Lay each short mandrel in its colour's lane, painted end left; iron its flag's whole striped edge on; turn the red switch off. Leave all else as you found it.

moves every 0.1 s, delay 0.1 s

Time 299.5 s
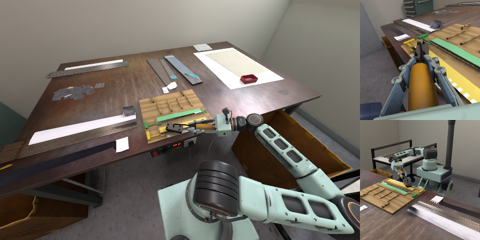C550 R518622344405529511509492599030e611603251 E482550

R531498511e499506502
R524502509e499507501
R513506505e499506500
R504508501e498508499
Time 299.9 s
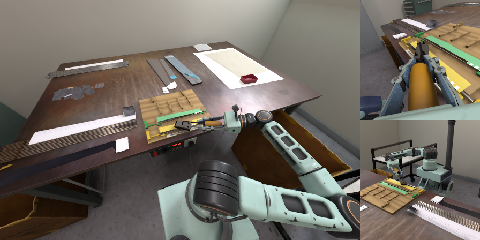C550 R529623347405528512510492599030e611604252 E482550

R500505499e498508499
Re499504500
hold
hold
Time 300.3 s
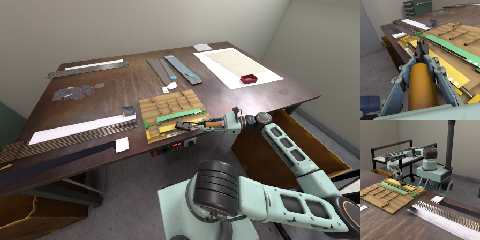C550 R529625347404526512510491599030e611606252 E482550

hold
R501495501
R504490502
R516490506e502494502
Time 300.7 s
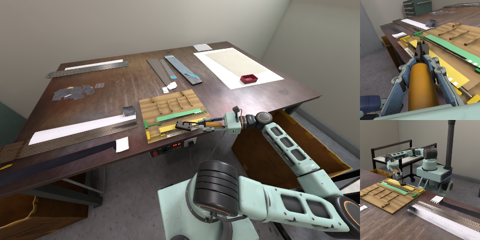C550 R529623348405528512510492599030e611604252 E482550

R529493509e501499505
R531498511e500504506
R523501508500501502500e500504505
R512506504e499506502
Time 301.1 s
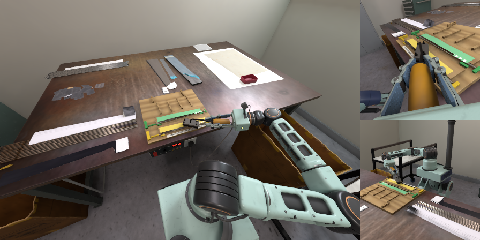C550 R541622352405528512510493599030e612603255 E482550

R504508501e498509500
R500505500e499506500
Re500502500
hold
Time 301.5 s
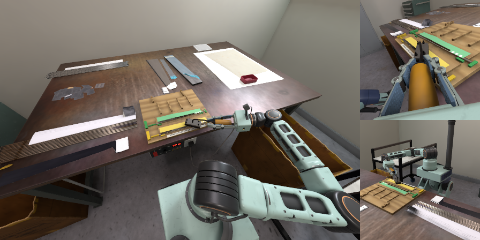C550 R542624352404526512511492599030e611605255 E482550

hold
R500500500
R500495501
R503491502e501495502
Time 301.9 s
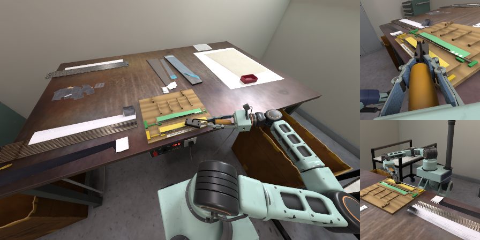C550 R542624352404527512511492599030e611604255 E482550

R516489505501500500500e501495505
R529491509502500500500e502494509
R530497511501500500500e502496511
R523501508e501500509
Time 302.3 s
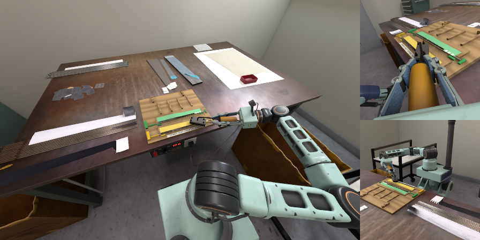C550 R552622355405530512510492599030e612601259 E482550

R513504504501501501500e499506503
R504507501e499507501
R500505500e499506500
R500503500e500503502
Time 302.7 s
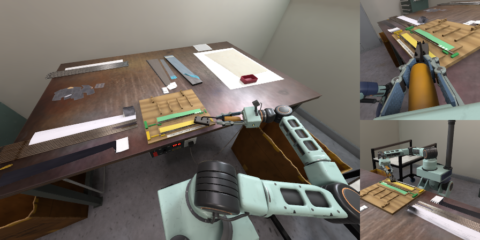C550 R555624357405529513511491599030e612603260 E482550

Re500501501
hold
hold
hold
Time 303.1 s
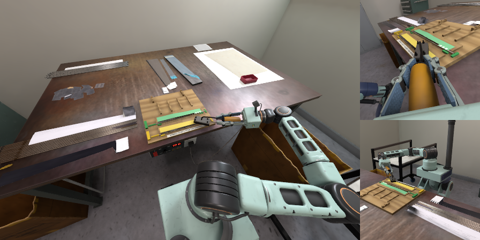C550 R555624357405528513510491599030e612603260 E482550

R500495501
R498490505
R492490523e502495523
R487493539e501499539
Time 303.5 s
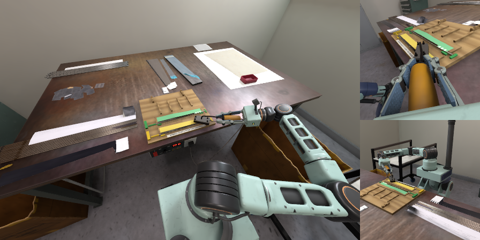C550 R554622361406531513510491599030e613600264 E482550

R486498542e499502541
R489501533e497506532
R494506518e497509517
R498508506e498508505
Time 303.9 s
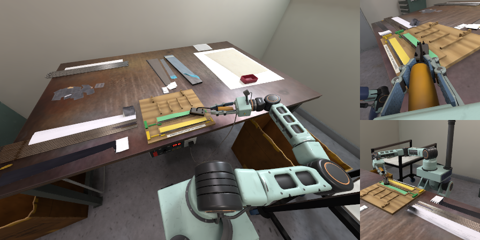C550 R549623375406530512510491599030e612601278 E482550

R500505500e499506500
Re500501500
hold
hold
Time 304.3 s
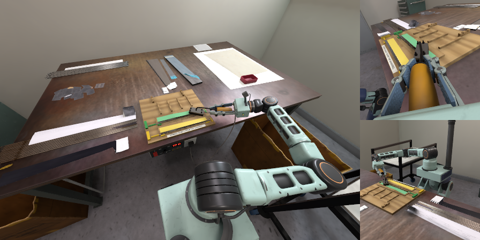C550 R549624375405528513511491599030e612603278 E482550

R500501500
R500497500
R501485500e501492501
R507476502e502487501
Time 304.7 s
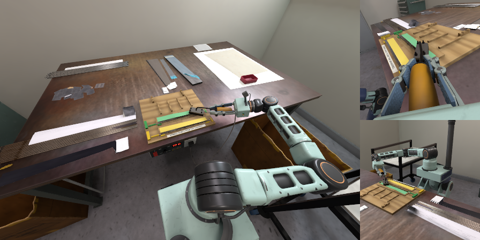C550 R549622375405530513511491599030e612602278 E482550

R520477506501503501500e502489502
R534484511500506503500e500498499
R545489514500508504500e499501501
R549494516500508504500e499499506
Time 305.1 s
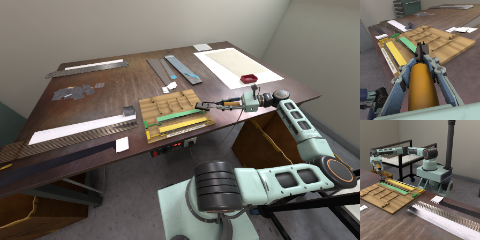C550 R563615379406529520518492598030e613598279 E482550

R550495517500509504500e499499509
R546495515500508503500e498501510
R537495511501507502500e499500509
R524497508501505502500e499500506
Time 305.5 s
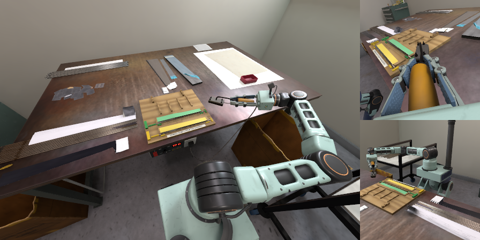C550 R582614386409527530529493595030e612596283 E482550

R511497504e499501503
Re499503501
hold
hold
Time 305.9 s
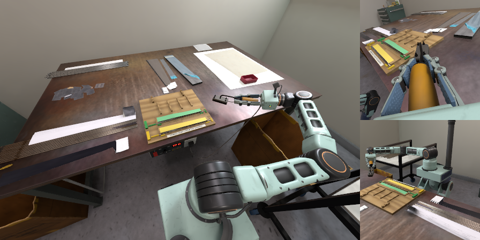C550 R585613387409527532531493595030e612596284 E482550

hold
hold
hold
hold
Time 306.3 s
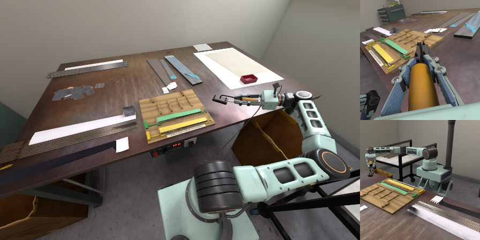C550 R585613387409527532531493595030e612596284 E482550

hold
hold
hold
R500498499
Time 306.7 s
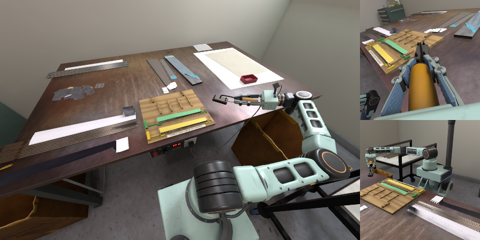C550 R585613387409527532531493595030e612596284 E482550

hold
hold
hold
hold
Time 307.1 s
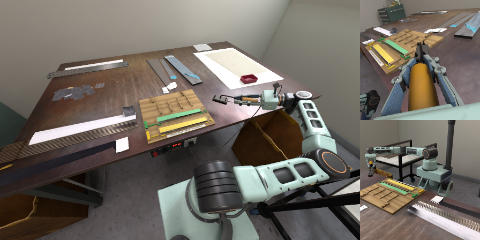C550 R585613387409527532531493595030e612596284 E482550

hold
hold
hold
hold
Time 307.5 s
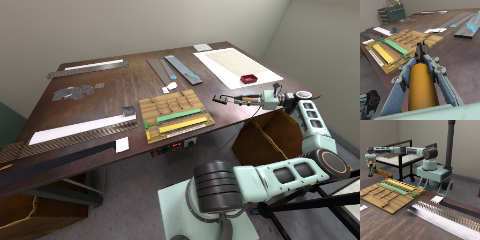C550 R585613387409527532531493595030e612596284 E482550

hold
hold
hold
R494499501501506502500
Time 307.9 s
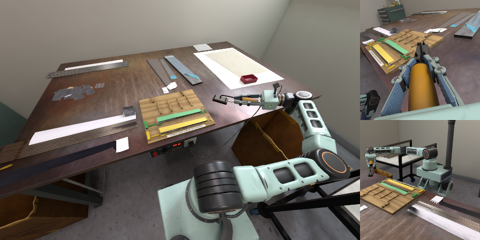C550 R585613387409527532531493595030e612596284 E482550

R486501501501512502500
R481501500501517502500e503509450
R478502501500521502500e500508445
R476501500500522502500e497505447
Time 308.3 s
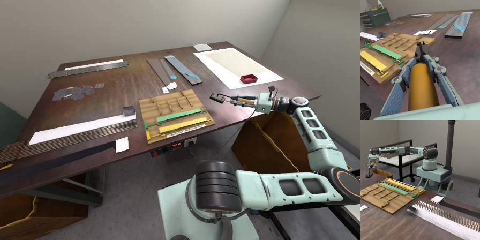C550 R577615388420527554554492584030e613598264 E482550

R475501500501522501500e495500452
R475502501501521501500e495490462
R476503501501521502500e495483470
R480509500501518502500
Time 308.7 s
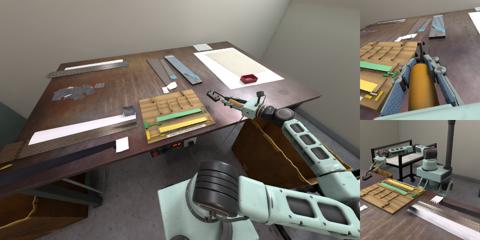C550 R567617389444526579580492560030e611592246 E482550

R484515499500513501500e498487491
R491522499500507501500
R497524499e499520500
R500521499e499523499
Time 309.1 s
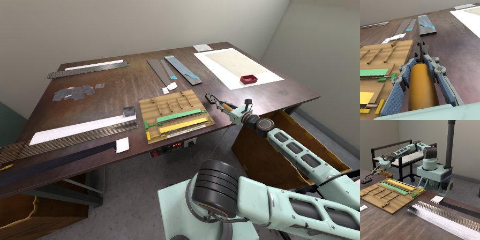C550 R562626388455527585587493549030e611591244 E482550

R499514499e499517498
R499505499e498512499
R500502500501500499524e499508498
R500501500e500502499
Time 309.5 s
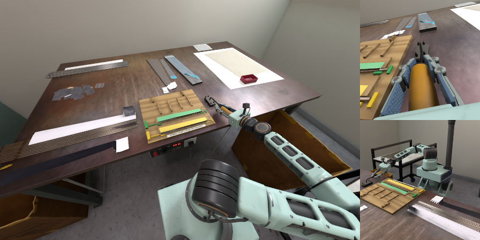C550 R562630389455526585587492549033e610595244 E482550

Re500502498
hold
hold
hold
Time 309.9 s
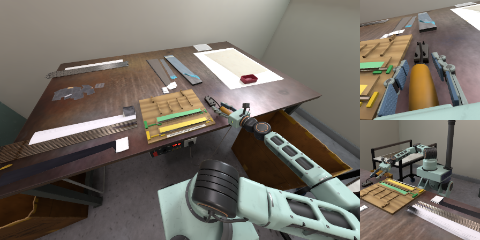C550 R562630388455526585587492549058e610595244 E482550

hold
hold
R500491499
R500481499
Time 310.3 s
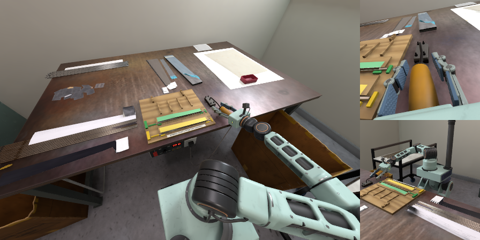C550 R562629388454526585587492549058e610594244 E482550

R501474498
R501472498
R501475498e499485495
R501482499e499490497
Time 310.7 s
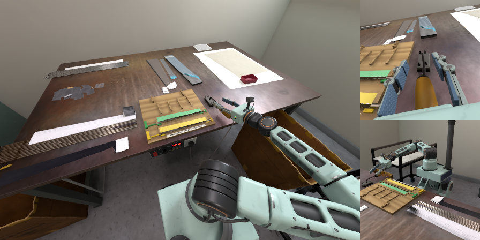C550 R563617387455527585587492549058e610585242 E482550

R500490500e500496497
Re500502499
hold
hold
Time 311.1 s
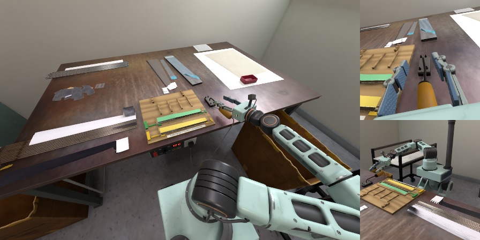C550 R563615387455526585587492549058e610584242 E482550

hold
hold
B499501500
B494503500
B485509501
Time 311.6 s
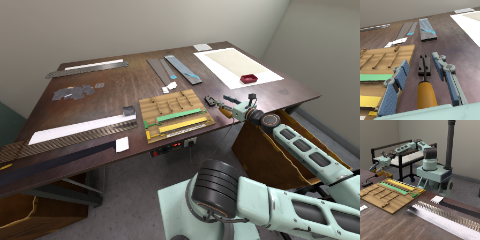C550 R563615387455526585587492549058e610584241 E482550

B474515502
B464521503
B455525504
B449529504
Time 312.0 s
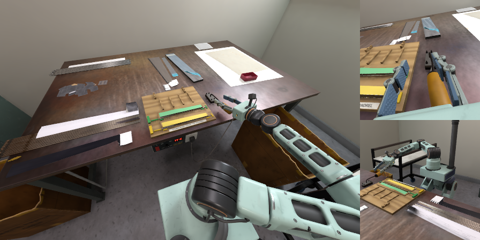C550 R562615387454526585587492549058e609584239 E482550

B446531504
B445531504
R500500500 B446531504
B449529504
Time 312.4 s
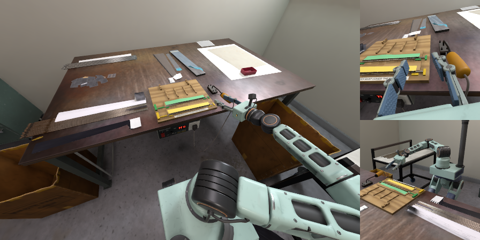C550 R563615387455526585587492549058e609584239 E482550

R500500500 B454526504
B462522503
B471517502
B482510502
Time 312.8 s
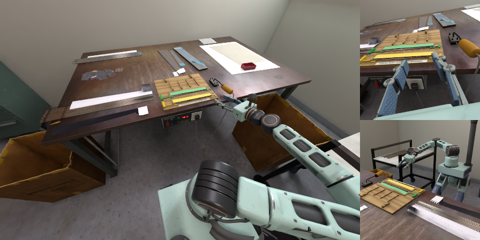C550 R563615388455526585587492549058e610584241 E482550

B492504501
hold
hold
hold
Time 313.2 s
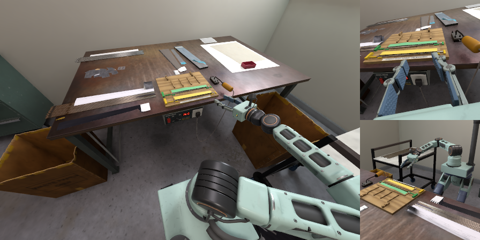C550 R563615387455526585587492549058e610584242 E482550

hold
R489509499499500500460
R477520498499500500460
R464531498499500500460
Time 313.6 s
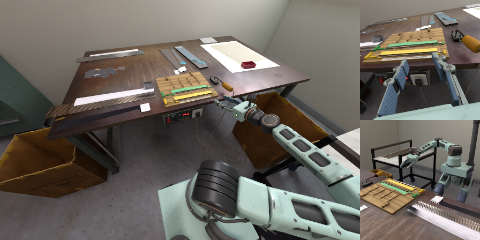C550 R559618387454527585587492549053e611584244 E482550

R457538497498499500460
R452541496497499500465
R451542496497499501500
R452542496497499500500e505505546
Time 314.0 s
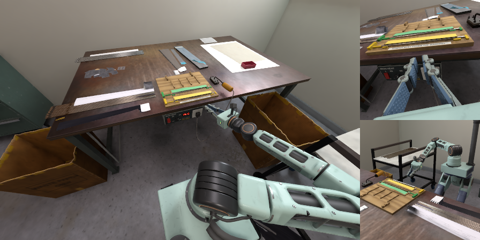C550 R540634386454529584586494550000e613585257 E482550

R451543496497499500500e503510553
R451542496497499500500e499519553
R451542495497499500500e494528553
R452542495497499500500e490531552
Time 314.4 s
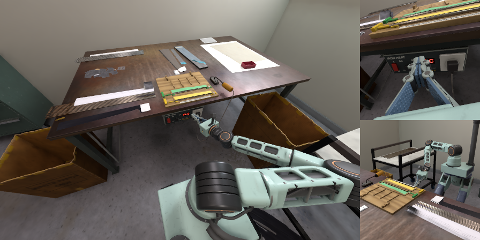C550 R519653384452531582586497551000e613594279 E482550

R452542496497499500500
R453541496497499500500
R457538496497499500500
R465530497
